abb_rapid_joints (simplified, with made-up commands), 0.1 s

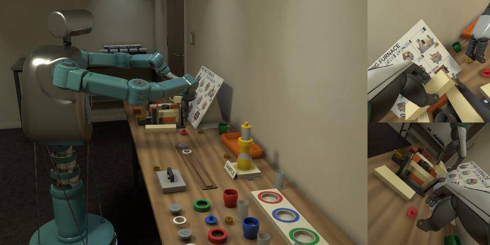R joints 83 20 -73 54 100 -67 -53, 613 -92 103, 0 -1 -100, 20 98 -1, 49, tips 15 15 125, 21 78 126, 4 79 125. L joints 87 29 -78 90 50 -75 63, 612 105 157, 0 -7 -100, -100 1 0, 34, tips 16 -22 124, 21 -71 125, 4 -72 125. Torso joints 290. Base. Camera 182 -1869 699, 22 92 -32, 97 -23 -1
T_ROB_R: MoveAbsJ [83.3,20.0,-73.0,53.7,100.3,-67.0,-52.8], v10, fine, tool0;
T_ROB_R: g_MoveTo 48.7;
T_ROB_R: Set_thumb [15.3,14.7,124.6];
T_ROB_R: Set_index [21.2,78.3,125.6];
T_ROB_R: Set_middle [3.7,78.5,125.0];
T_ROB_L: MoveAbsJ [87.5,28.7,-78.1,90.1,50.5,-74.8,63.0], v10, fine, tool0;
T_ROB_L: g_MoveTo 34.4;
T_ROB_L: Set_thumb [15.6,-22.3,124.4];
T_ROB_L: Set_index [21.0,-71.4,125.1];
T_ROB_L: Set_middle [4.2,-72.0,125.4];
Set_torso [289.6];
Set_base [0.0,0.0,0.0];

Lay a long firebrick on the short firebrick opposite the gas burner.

T_ROB_R: g_MoveTo 48.5;
T_ROB_R: Set_thumb [15.4,14.8,124.6];
T_ROB_R: Set_index [21.2,78.1,125.6];
T_ROB_R: Set_middle [3.7,78.6,125.0];
T_ROB_L: MoveAbsJ [88.5,27.7,-78.9,89.5,50.4,-76.4,61.7], v40, fine, tool0;
T_ROB_L: g_MoveTo 19.6;
T_ROB_L: Set_thumb [17.6,-46.0,118.2];
T_ROB_L: Set_index [20.4,-55.8,121.3];
T_ROB_L: Set_middle [3.9,-63.6,123.0];
Set_base [0.0,0.2,0.0];
